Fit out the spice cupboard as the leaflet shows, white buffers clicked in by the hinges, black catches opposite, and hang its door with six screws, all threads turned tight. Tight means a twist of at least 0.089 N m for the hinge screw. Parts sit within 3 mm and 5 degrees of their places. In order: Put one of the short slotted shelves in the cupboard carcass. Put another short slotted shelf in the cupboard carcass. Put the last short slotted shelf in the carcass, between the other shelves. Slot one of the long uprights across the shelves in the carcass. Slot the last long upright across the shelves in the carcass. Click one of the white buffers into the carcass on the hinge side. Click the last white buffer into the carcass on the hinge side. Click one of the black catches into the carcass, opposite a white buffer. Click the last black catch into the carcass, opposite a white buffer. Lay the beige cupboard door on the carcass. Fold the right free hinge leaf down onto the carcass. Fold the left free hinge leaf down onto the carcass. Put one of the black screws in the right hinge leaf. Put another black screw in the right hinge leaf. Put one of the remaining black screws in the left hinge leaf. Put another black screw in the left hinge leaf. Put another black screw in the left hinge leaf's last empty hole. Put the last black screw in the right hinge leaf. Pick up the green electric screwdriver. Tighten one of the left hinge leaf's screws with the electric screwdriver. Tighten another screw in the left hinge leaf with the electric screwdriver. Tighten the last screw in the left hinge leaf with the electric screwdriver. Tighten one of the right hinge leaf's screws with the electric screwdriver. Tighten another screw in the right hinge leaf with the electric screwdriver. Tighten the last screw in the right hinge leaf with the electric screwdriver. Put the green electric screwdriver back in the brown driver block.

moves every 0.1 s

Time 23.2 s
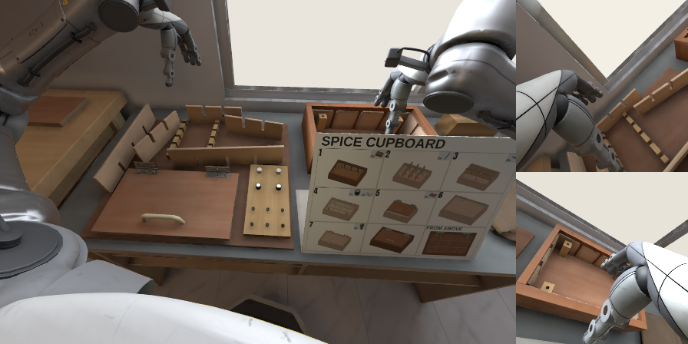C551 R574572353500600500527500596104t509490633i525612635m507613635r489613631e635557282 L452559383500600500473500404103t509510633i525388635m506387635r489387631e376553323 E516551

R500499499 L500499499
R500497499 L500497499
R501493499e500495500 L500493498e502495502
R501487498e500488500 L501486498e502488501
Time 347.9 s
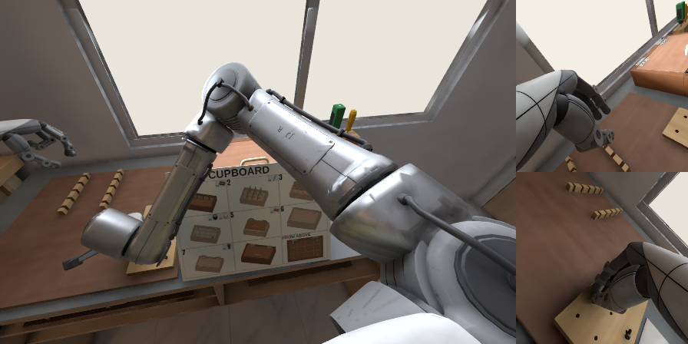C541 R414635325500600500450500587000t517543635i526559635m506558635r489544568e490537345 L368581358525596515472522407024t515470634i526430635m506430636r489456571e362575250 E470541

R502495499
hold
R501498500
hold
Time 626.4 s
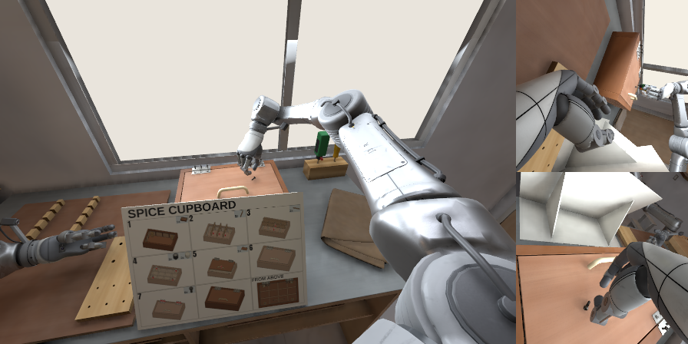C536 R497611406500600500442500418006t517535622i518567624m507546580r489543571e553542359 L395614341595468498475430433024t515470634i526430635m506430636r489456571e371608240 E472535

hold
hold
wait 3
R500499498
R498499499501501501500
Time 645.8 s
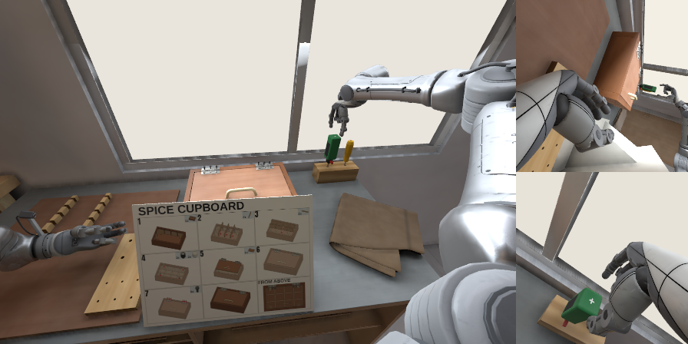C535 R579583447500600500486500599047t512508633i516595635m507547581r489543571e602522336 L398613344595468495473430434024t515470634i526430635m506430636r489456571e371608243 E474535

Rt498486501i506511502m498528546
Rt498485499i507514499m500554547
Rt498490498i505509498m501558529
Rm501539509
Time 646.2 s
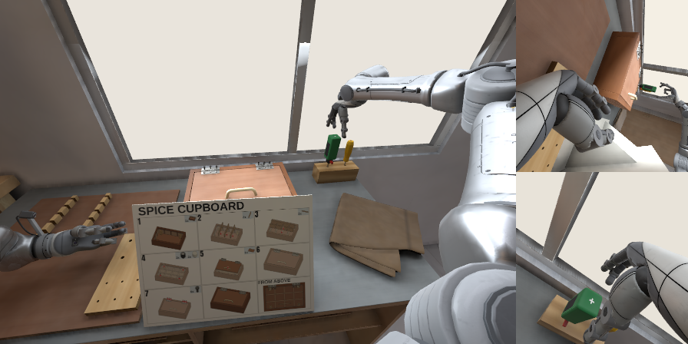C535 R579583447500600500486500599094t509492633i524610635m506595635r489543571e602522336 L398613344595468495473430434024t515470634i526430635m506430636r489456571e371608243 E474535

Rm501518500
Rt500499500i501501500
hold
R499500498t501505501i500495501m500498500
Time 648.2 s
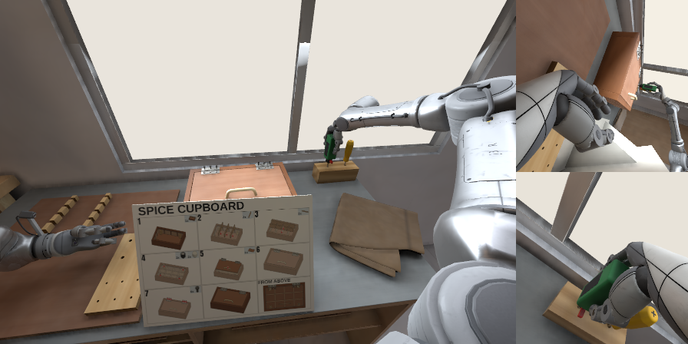C535 R579606447500600500483501599039t515525633i525580635m507581635r489544570e602530339 L398613344595468495473430434024t515470634i526430635m506430636r489456571e371608243 E474535

R500496498t502528492i499485497m500487496r500500497
R499486498t502529491i499483497m500485496r500500497
R499473499t502528491r500500497
R499462498t502529490i498483496r500500497
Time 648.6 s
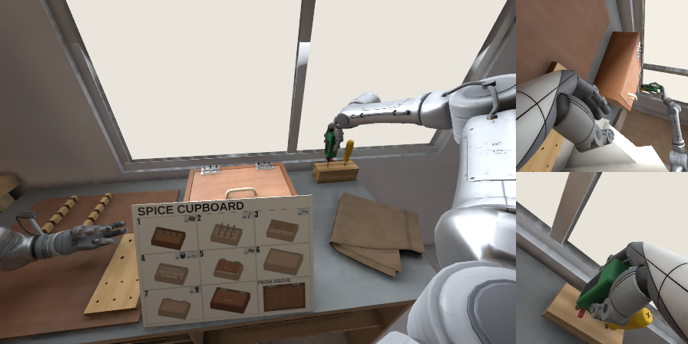C535 R579602447501600499483501598036t515527634i526579636m508579635r489544566e602528337 L398613344595468495473430434024t515470634i526430635m506430636r489456571e371608243 E474535

R498457497t503529490r500501497
R491459495t503530490i498484496r500501497
R482463493t503529490r500501497e496487498
R469471489t503529490m499486495e494486499
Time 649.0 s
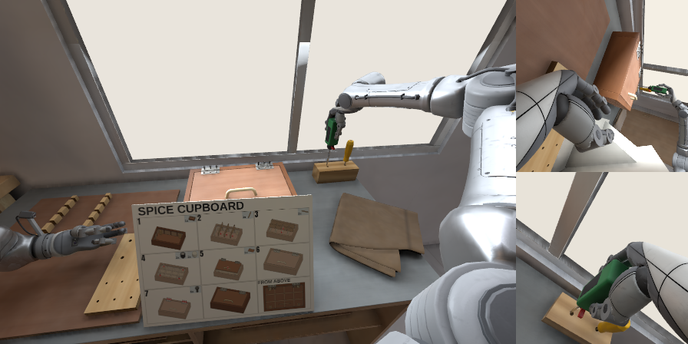C535 R576586446500600500483500599036t515527634i526579636m508579635r489545562e603523335 L398613344595468495473430434024t515470634i526430635m506430636r489456571e370608243 E474535

R459477485500499500500t503529490r500501498e493487501
R452484483t503529490e492490502
R449488482500499500500t503529490r500501499e490492504
R447491482t503529490e487493507
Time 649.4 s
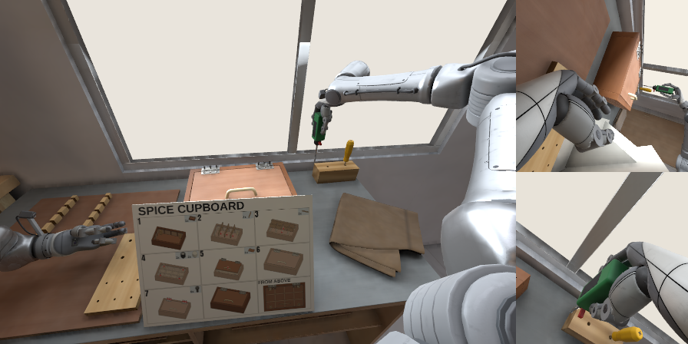C535 R558580440501600500482500598036t515527634i526579636m507579635r489546560e602518335 L398613344595468495473430434024t515470634i526430635m506430636r489456571e371608243 E474535

R446492482t503529490e484493509
R445492482500499501500t503529490e482494510
R445493483499498501500t503529490e478495512
R444492485t503529490e474494513
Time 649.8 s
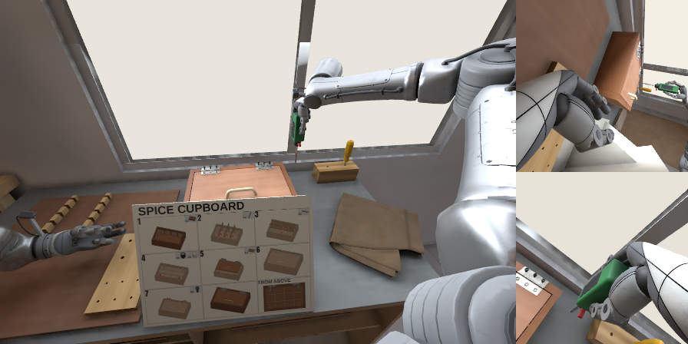C535 R535577433500600500481500598036t515527634i526579636m507579635r489546560e596515337 L398613344595468495473430434024t515470634i526430635m506430636r489456571e371608243 E474535

R444492486t503529490e469493515
R444492488500499500500t503529490e467494515
R444492489500498500500t503529490e464495515
R444492491t503529490e461496515
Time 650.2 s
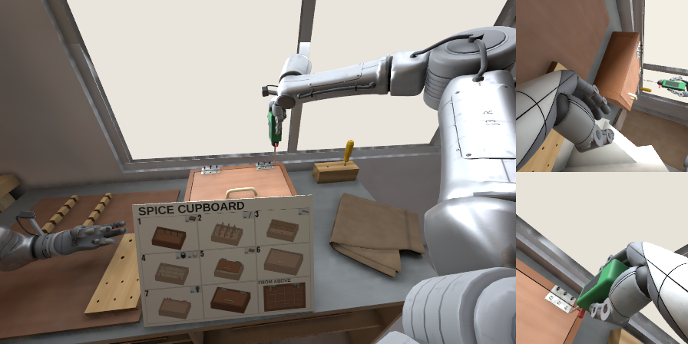C535 R512575429500600499479501598036t515527634i526579636m507579635r489546560e584513343 L398613344595468495473430434024t515470634i526430635m506430636r489456571e371608243 E474535

R444492492t503529490e458496514
R444492494500499501500t503529490e455497514
R444492496t503529490e452499513
R445492498500499500500t503529490e450501511
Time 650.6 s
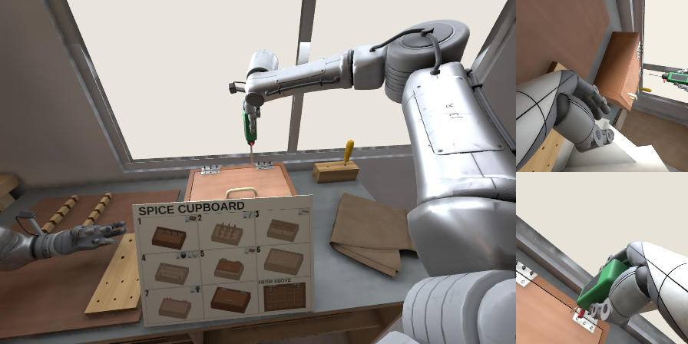C535 R489573427500600498478502597036t515527634i526579636m507579635r489546560e567511348 L398613344595468495473430434024t515470634i526430635m506430636r489456571e371608243 E474535

R444492499t503529490e447503509
R444492500501499500500t503529490e445505507
R445493500t503529490e443507505
R447494501501499501500t503529490e444510503
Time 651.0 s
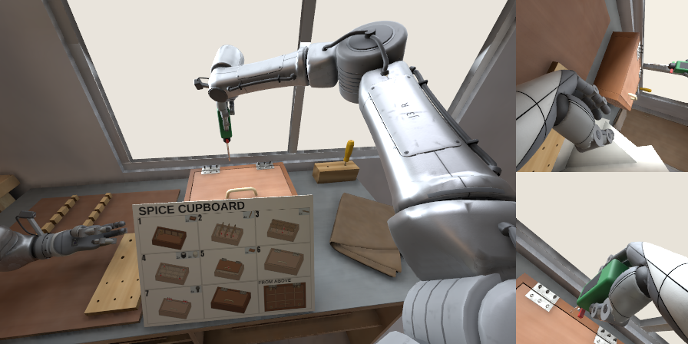C535 R466570427500600498477502597036t515527634i526579636m507579635r489546560e546512350 L398613344595468495473430434024t515470634i526430635m506430636r489456571e371608243 E474535

R449496501500499501500t503529490e443513500
R454501501t504529490
R460506500501499500500t504529490
R474512500t504529490
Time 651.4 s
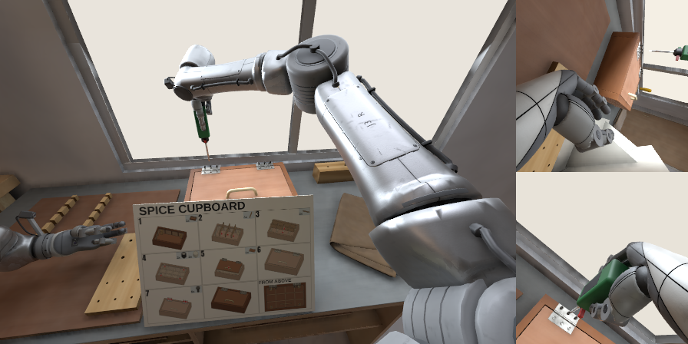C535 R446571428500600497475503597036t515527634i526579636m507579635r489546560e525517350 L398613344594468495473430434024t515470634i526430635m506430636r489456571e371608243 E474535

R487516500t504529490
R498511500t504529490
Rt504529490
Rt504529490
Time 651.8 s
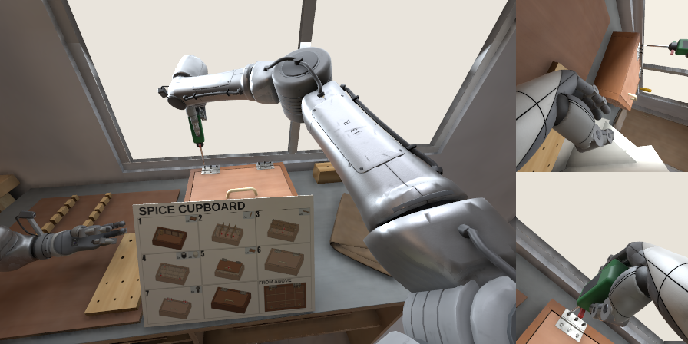C535 R442576428500600498475502597036t515527634i526579636m507579635r489546560e522520350 L398613344595468495473430434024t515470634i526430635m506430636r489456571e371608243 E474535

Rt504529490
R501498498t504529490
Rt504529490
R503499498t504529490
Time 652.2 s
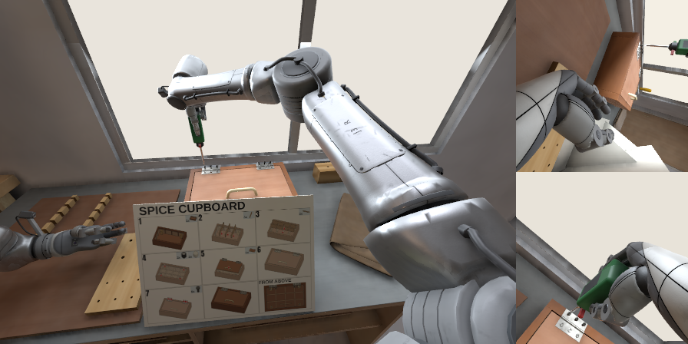C535 R442576428500600498475502597036t515527634i526579636m507579635r489546560e522520350 L398613344594468495473430434024t515470634i526430635m506430636r489456571e371608243 E474535

Rt504529490
Rt504529490
Rt504529490
R502498499t504529490
Rt504529490
R503499498500500501500t504529490
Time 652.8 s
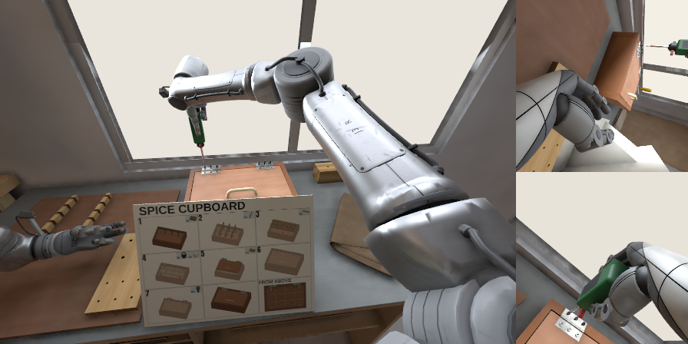C535 R443577428500600498475502597036t515527634i526579636m507579635r489546560e522520350 L398613344594468495473430434024t515470634i526430635m506430636r489456571e371608243 E474535

R505500496502500502500t504529490
R505501495502500503500t504530490
R504502497t504529490
R502503498t504530490
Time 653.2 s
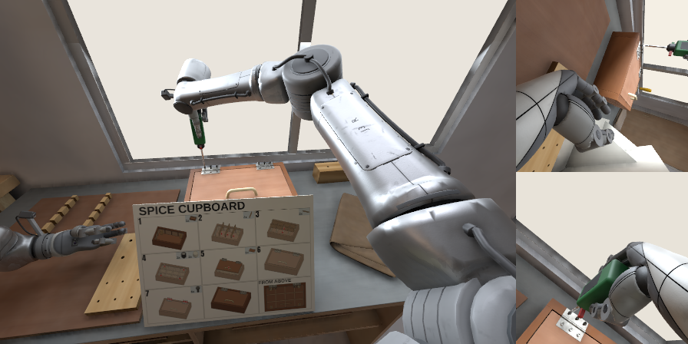C535 R443578427497600500475499597036t515527634i526579636m507579635r489546560e526520351 L398613344595468495473430434024t515470634i526430635m506430636r489456571e371608243 E474535

R501504499t504530490
R501505499t504530490
R502506499t504530490
R502506499t504530490i498484496e495504500
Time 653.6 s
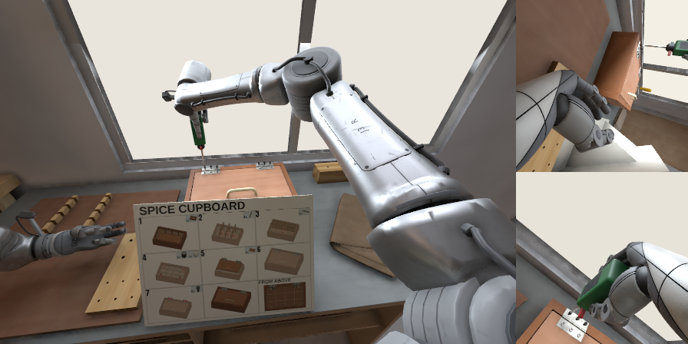C535 R443578428497600500475499597036t515527634i526579635m507579635r489546560e526520352 L398613344595468495473430434024t515470634i526430635m506430636r489456571e371608244 E474535

Rt504530490e495504500
Rt504530490
R502507499t504530490
Rt504530490
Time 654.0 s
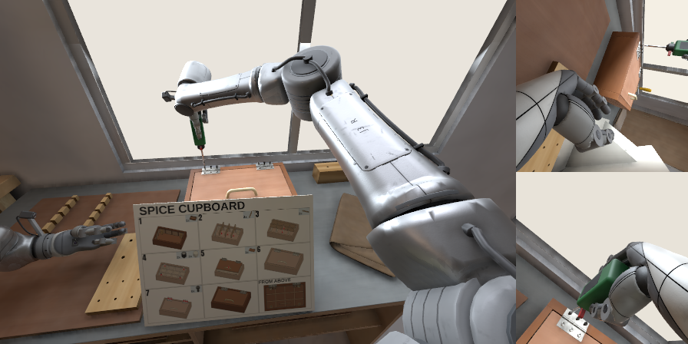C535 R443579428497600500475499597036t515527634i526579635m507579635r489546560e526520351 L398613344594468495473430434024t515470634i526430635m506430636r489456571e371608244 E474535

Rt504530490
R502507500t504530490
Rt504530490
R502507499
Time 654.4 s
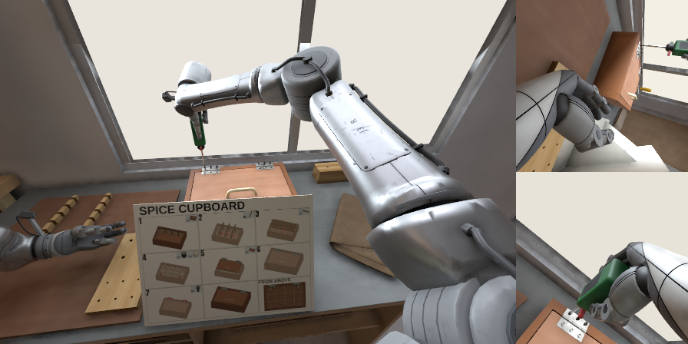C535 R443579428497600500475499597036t515527634i526579635m507579635r489546560e526520351 L398613344595468495473430434024t515470634i526430635m506430636r489456571e371608244 E474535

R502508499
hold
hold
hold
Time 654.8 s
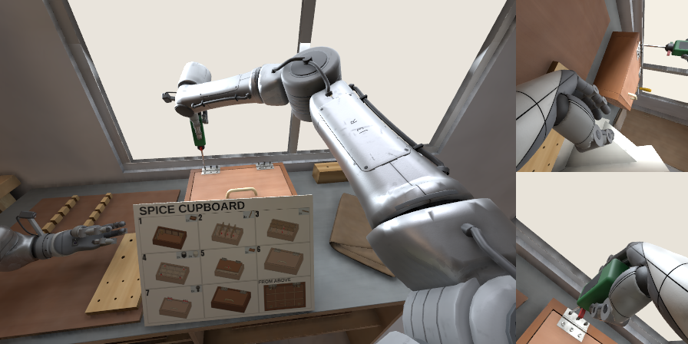C535 R443579428497600500475499597036t515527634i526579635m507579635r489546560e526520352 L398613344595468495473430434024t515470634i526430635m506430636r489456571e371608244 E474535

R502508499
hold
hold
R502508500
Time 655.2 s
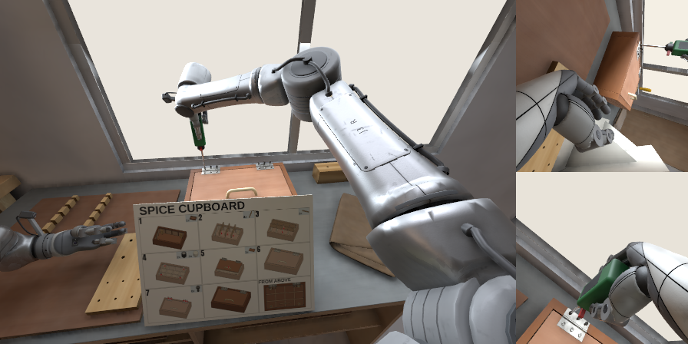C535 R443579428497600500475499597036t515527634i526579635m507579635r489546560e526521352 L398613344595468495473430434024t515470634i526430635m506430636r489456571e371608244 E474535

R502508500
R502508499
R502508499
hold
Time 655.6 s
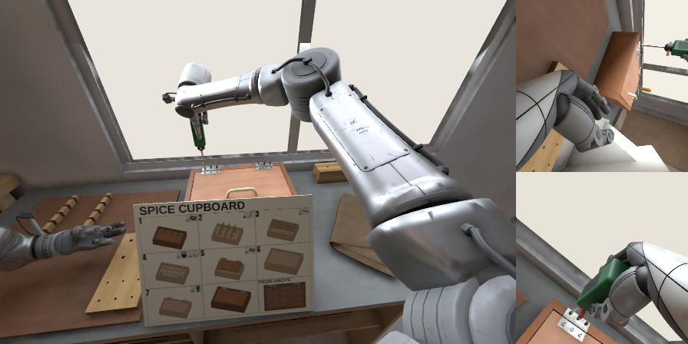C535 R443580428497600500475499597036t515527634i526579635m507579635r489546560e526521352 L398613344595468495473430434024t515470634i526430635m506430636r489456571e371608244 E474535

hold
hold
R502507499
hold
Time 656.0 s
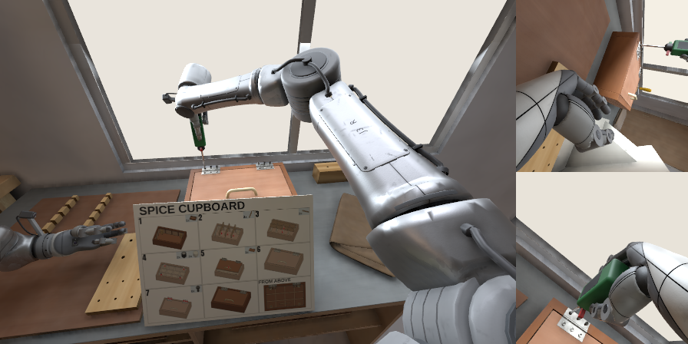C535 R443580428497600500475499597036t515527634i526579635m507579635r489546560e526521352 L398613344595468495473430434024t515470634i526430635m506430636r489456571e371608244 E474535

hold
hold
hold
hold
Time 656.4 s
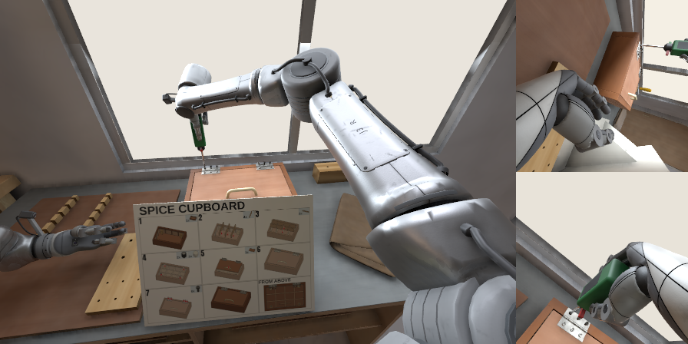C535 R443580428497600500475499597036t515527634i526579635m507579635r489546560e526521352 L398613344595468495473430434024t515470634i526430635m506430636r489456571e371608244 E474535

hold
hold
hold
hold
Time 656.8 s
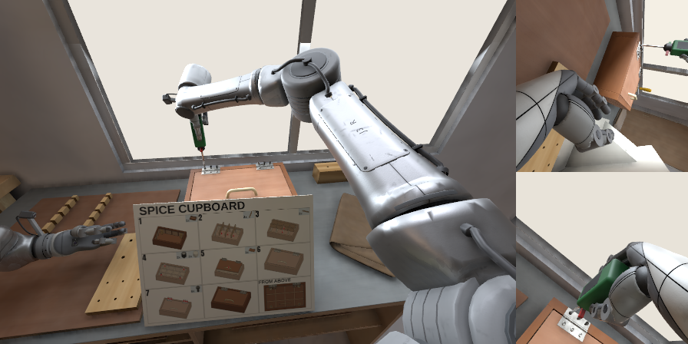C535 R443580428497600500475499597036t515527634i526579635m507579635r489546560e526521352 L398613344595468495473430434024t515470634i526430635m506430636r489456571e371608244 E474535

hold
hold
hold
hold
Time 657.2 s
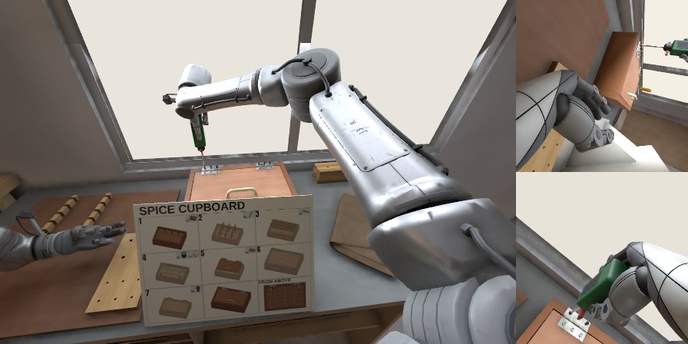C535 R443580428497600500475499597036t515527634i526579635m507579635r489546560e526521351 L398613344595468495473430434024t515470634i526430635m506430636r489456571e371608243 E474535

hold
hold
hold
hold
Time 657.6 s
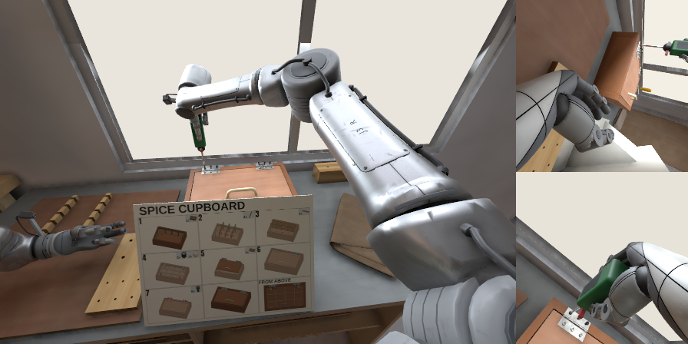C535 R443581428497600500475499597036t515527634i526579635m507579635r489546560e526521351 L398613344595468495473430434024t515470634i526430635m506430636r489456571e371608243 E474535

hold
hold
hold
hold
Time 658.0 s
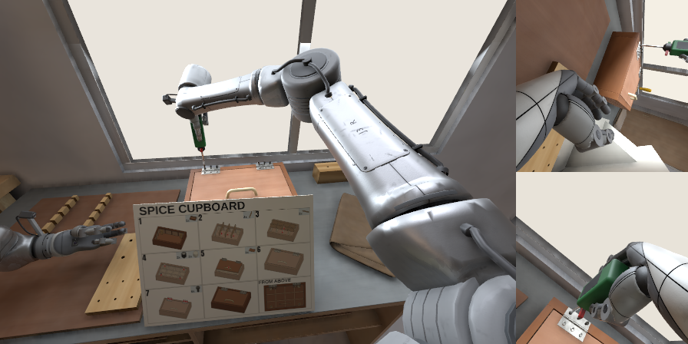C535 R443581428497600500475499597036t515527634i526579635m507579635r489546560e526521351 L398613344595468495473430434024t515470634i526430635m506430636r489456571e371608243 E474535

hold
hold
hold
hold
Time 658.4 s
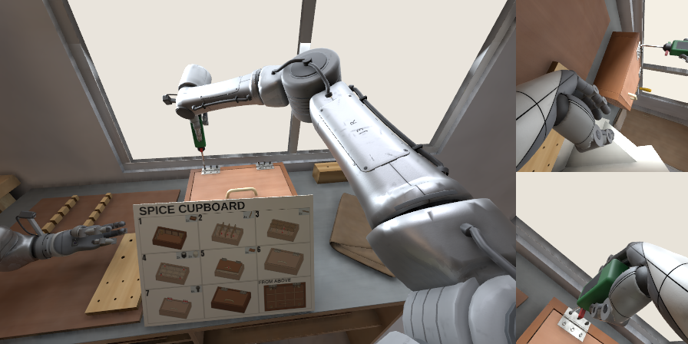C535 R443581428497600500475499597036t515527634i526579635m507579635r489546560e526521351 L398613344595468495473430434024t515470634i526430635m506430636r489456571e371608243 E474535

R502504499
hold
hold
hold
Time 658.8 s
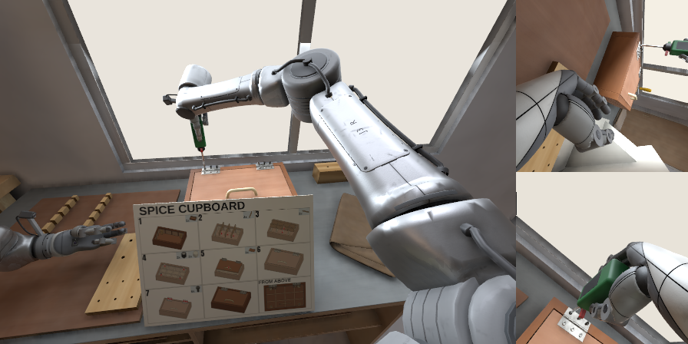C535 R443581428497600500474499597036t515527634i526578635m508580635r489546560e526521352 L398613344595468495473430434024t515470634i526430635m506430636r489456571e371608243 E474535

hold
hold
hold
hold
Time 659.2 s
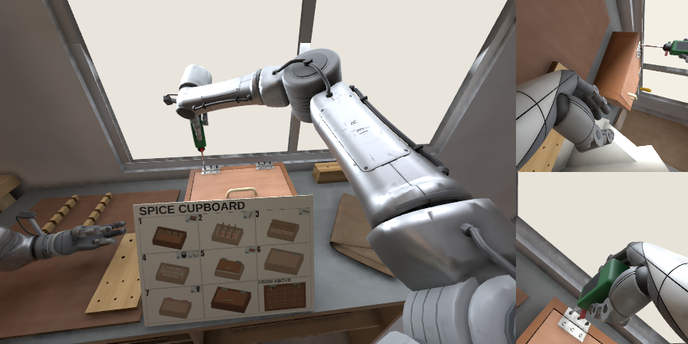C535 R443581428497600500473499596036t515527634i527578635m509580635r489546560e526521352 L398613344595468495473430434024t515470634i526430635m506430636r489456571e371608243 E474535

R503501499500501500500
R503499500500498500500
R503498500500493500500
R503498500500490500500
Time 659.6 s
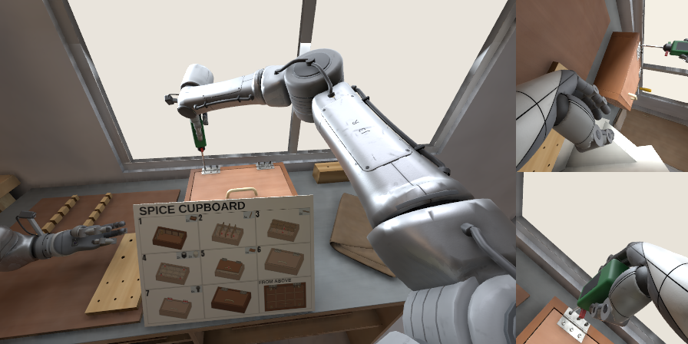C535 R443581427497600500468499595036t515527634i526578635m508580635r489546560e528521352 L398613344594468495473430434024t515470634i526430635m506430636r489456571e371608243 E474535

R502496499500493500500
R501492499500497500500
R502487498
R503484498500502500500
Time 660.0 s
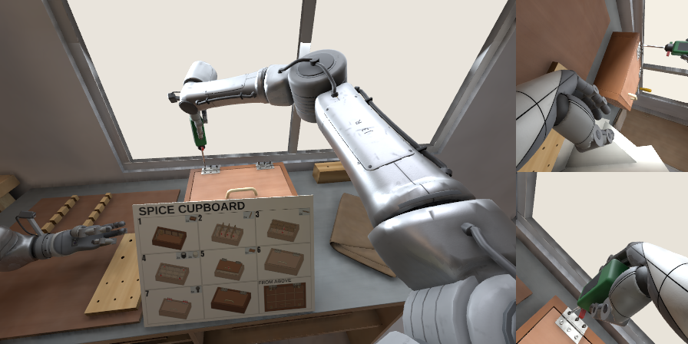C535 R444579427497600499461500592036t515527634i526579635m507579635r489546560e529521352 L398613344595468495473430434024t515470634i526430635m506430636r489456571e371608243 E474535

R508487499500505501500e498495498
R513493501501508501500e501494498
R517497502501509501500
R515498501500508500500
